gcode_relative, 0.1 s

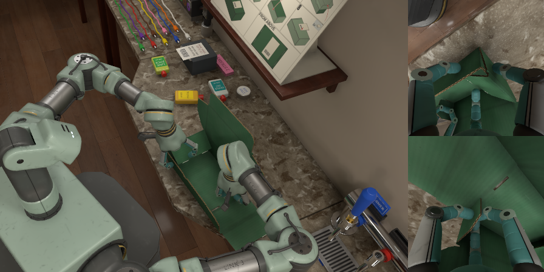R 503 -116 29, 17 0 -99, 4 100 0, 0, tips 0 -13 130, 2 3 133, -8 2 133. L 470 100 50, 23 -11 -97, 34 94 -2, 64, tips 0 41 141, 35 -19 141, -34 -20 141. Base. Camera -51 -444 1075, 48 41 -77, 71 -70 7

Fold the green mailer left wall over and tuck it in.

T1 G91 G1 X0.0 Y0.0 Z0.0 A0.0 B0.0 C0.0 S13.3
T2 G91 G1 X0.0 Y0.0 Z0.0 A0.0 B0.0 C0.0 S60.1
T2 M100 (thumb) 0.0 -1.1 0.3
